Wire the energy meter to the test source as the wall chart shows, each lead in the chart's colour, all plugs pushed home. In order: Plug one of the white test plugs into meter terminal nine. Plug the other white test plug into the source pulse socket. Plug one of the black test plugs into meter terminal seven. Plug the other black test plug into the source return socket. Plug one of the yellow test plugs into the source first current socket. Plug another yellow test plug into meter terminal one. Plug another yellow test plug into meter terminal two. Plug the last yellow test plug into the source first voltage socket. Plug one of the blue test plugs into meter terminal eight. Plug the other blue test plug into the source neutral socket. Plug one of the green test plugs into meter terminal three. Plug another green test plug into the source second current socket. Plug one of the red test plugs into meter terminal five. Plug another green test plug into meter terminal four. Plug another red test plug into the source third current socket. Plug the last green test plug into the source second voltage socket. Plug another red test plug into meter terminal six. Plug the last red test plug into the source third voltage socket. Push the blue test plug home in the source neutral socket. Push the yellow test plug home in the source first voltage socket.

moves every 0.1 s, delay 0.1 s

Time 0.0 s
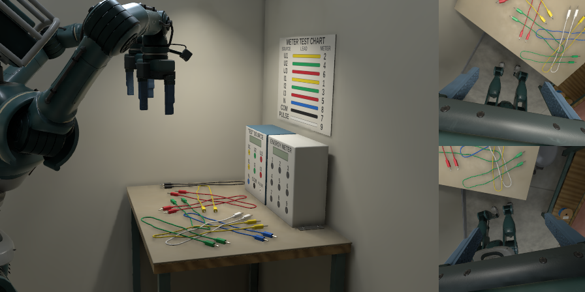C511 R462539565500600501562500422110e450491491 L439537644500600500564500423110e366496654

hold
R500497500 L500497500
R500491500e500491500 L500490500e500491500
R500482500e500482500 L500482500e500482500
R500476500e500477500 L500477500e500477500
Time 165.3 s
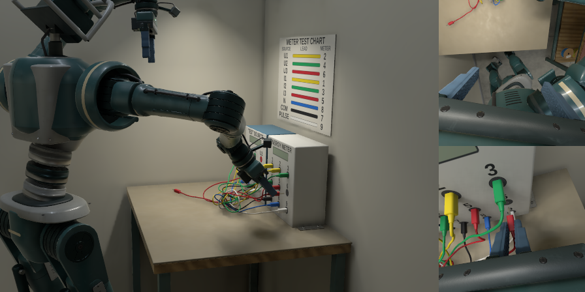C511 R544607614563576517526500404011e504536535 L449508626505599486501486401110e384470672

hold
R502500500501501499500
R504499501
R505499502
R507500502
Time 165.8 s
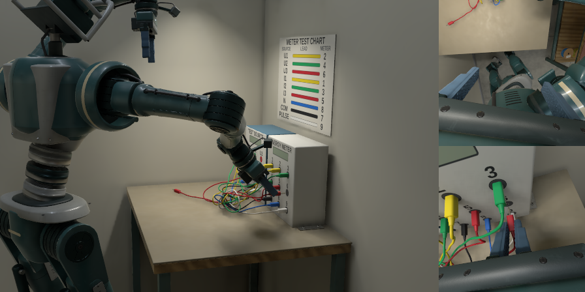C511 R545607614564575517525500403011e504536536 L449508626505599486501486401110e384470672

R509500503
R511500503
R513500503
R515500503
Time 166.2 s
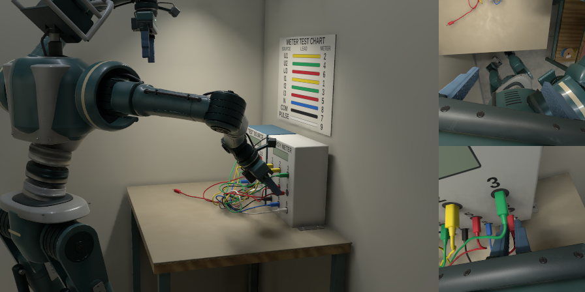C511 R548607616564575517526500403011e505536537 L449508626505599486501486401110e384470672

R514500503
R514500503
hold
R511500502
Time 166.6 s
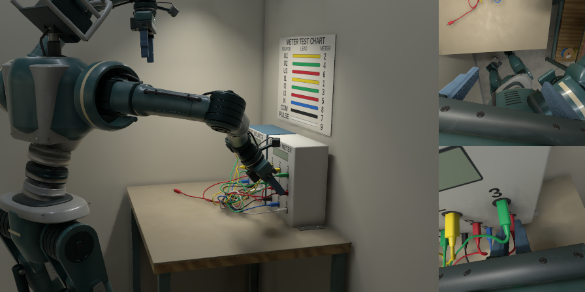C511 R550607616563576517526500403011e505537538 L448508626505599486501486401110e384470672

R505500500
R499500499
R498500499
R498500499
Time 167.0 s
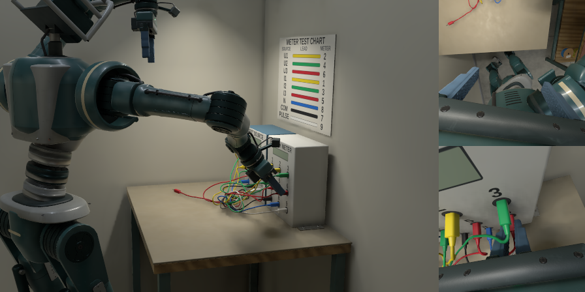C511 R550607616564575517526500403011e505537538 L449508626505599486501486401110e384470672

hold
hold
R498500499500501500515
hold
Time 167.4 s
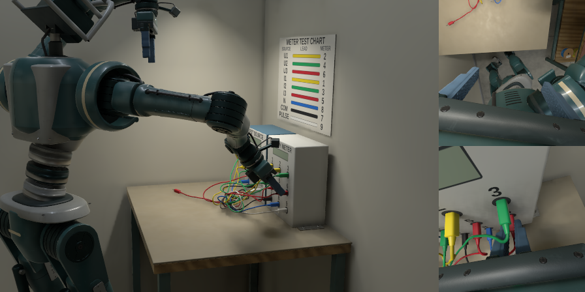C511 R550607616564575517526500403011e505537538 L449508626505599486501486401110e384470672

hold
hold
R499499500
R495495500
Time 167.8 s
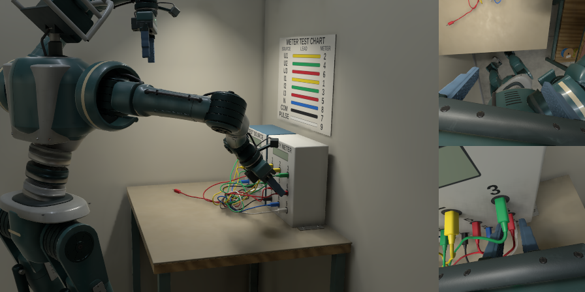C511 R550607616564575517525500403026e505537538 L449508626505599486501486401110e384470672

R488490501
R476483507500499501500
R464478517500497501500
R455479529499489501500
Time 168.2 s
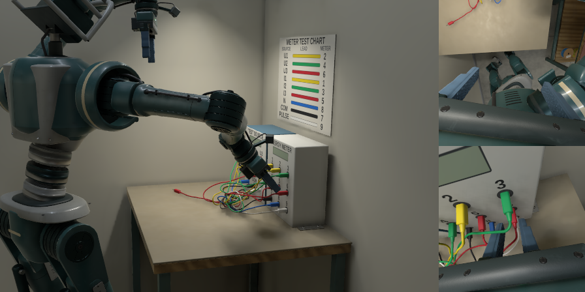C511 R546604616564575517525500403026e504536537 L449508626505599486501486401110e384470672

R450484538499479502500
R448488545498470503500e507498517
R447492550498464504500e508497521
R448496552497460504500e509497524
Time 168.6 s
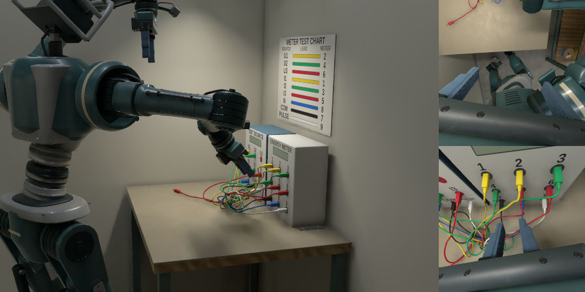C511 R523595632554577532551500414026e507536542 L449508626505599486501486401110e384470672

R449499553497457503500
R450502554496455503500
R452505553496455502500
R454508553496455501500e506496551
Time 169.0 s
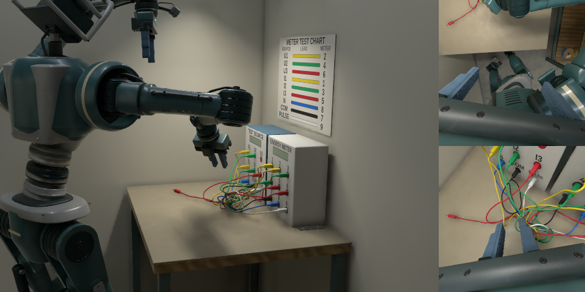C511 R501595655523582552592500461026e511535556 L449508626505599486501486401110e384470672

R456512552496456501500
R457515552496457500500
R458520550496460499500
R462526546497466498500
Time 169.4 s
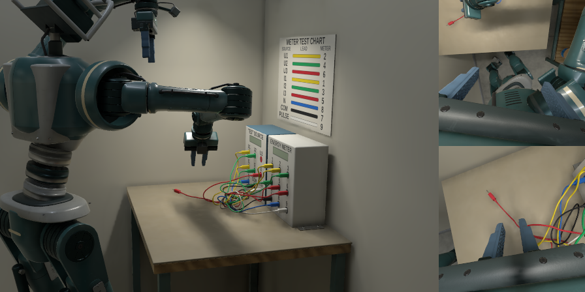C511 R482599678487586550597500525026e511535581 L449508626505599486501486401110e384469672

R466532541498473498500
R475534530499483499500
R485533519e484518526
R494526509500499499500
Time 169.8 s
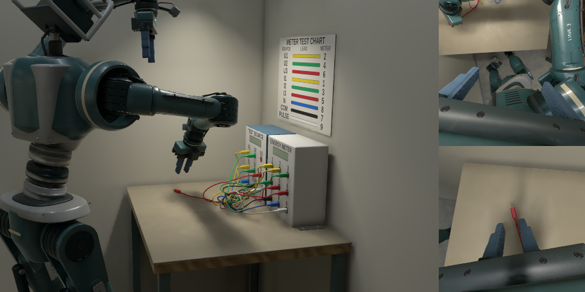C511 R467612695471588537579501561026e503544604 L449508626505599486501486401110e384469672

R498517502
R500508500500500500500
hold
hold
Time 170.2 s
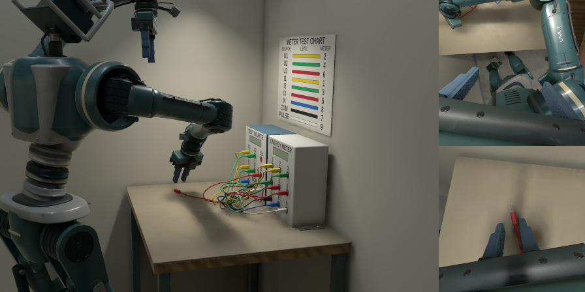C511 R466620698471588537578500562026e500548608 L449508626505599486501486401110e384470672

hold
R500506501
R499513503
R498519504
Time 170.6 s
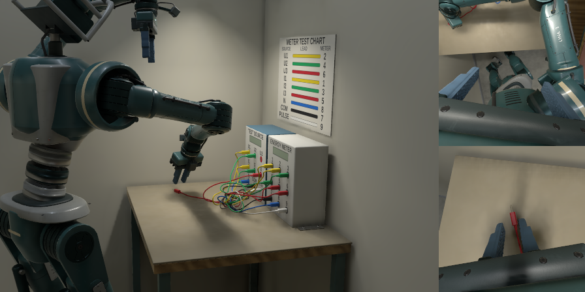C511 R466621698471588537579500562026e500549608 L449508626505599486501486401110e384470672

R498520504
R499517504
R499514503
R499508502
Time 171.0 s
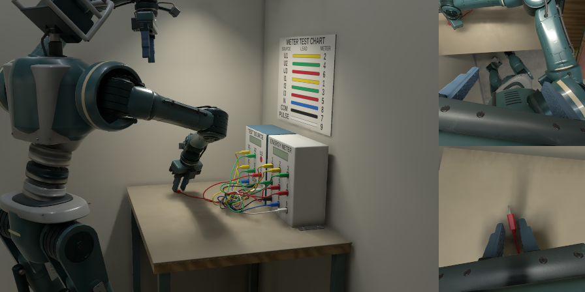C511 R465629700470588537578500562026e497554611 L449508626505599486501486401110e384470672

R499505501
hold
hold
R500502501500499500474
